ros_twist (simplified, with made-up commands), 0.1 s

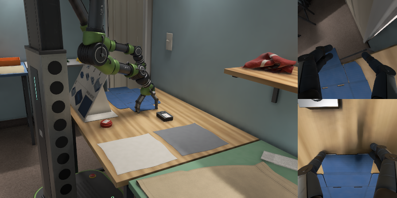R 383 -160 17, 0 0 -100, -99 14 0, 110, tips 0 -64 146, 12 63 147, -12 63 147. L 627 296 74, 0 46 -89, 75 -59 -31, 72, tips 0 45 146, 12 -44 147, -12 -44 147. Base. Camera -481 -1243 537, 60 74 -32, 78 -62 3

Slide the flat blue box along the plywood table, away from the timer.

right_twist: {linear: {x: 0.013, y: 0.064, z: -0.008}, angular: {x: 0.00, y: 0.00, z: 0.00}}
right_gripper: {position: 0.110}
right_thumb: {thumb_x: 0.000, thumb_y: 0.000, thumb_z: 0.000}
right_index: {index_x: 0.000, index_y: 0.000, index_z: 0.000}
right_middle: {middle_x: 0.000, middle_y: 0.000, middle_z: 0.000}
left_twist: {linear: {x: 0.000, y: 0.000, z: 0.000}, angular: {x: 0.00, y: 0.00, z: 0.00}}
left_gripper: {position: 0.072}
left_thumb: {thumb_x: 0.000, thumb_y: 0.000, thumb_z: 0.000}
left_index: {index_x: 0.000, index_y: 0.000, index_z: 0.000}
left_middle: {middle_x: 0.000, middle_y: 0.000, middle_z: 0.000}
cmd_vel: {linear: {x: 0.000, y: 0.000}, angular: {z: 0.00}}
